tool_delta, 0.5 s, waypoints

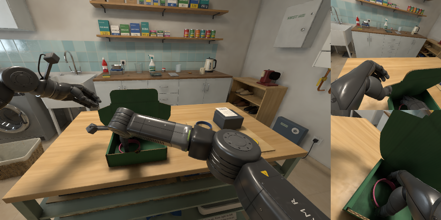R -158 401 425, 0 100 0, -18 0 98, 85, tips 15 -2 124, 21 97 125, 4 98 125, -13 92 121, -28 93 107. L -284 211 478, 69 70 19, 27 0 -96, 20, tips 15 -29 124, 21 -64 126, 4 -64 125, -12 -65 122, -28 -67 110. Base. Head -4 16. Camera 429, 1 45 89, 100 -1 0

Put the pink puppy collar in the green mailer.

R499500510500500500504t500499500i500502500m500502500r500501500l500502500 L500500500500500500501t500501500i500500500m500500500r500500500l500500500 B500500500
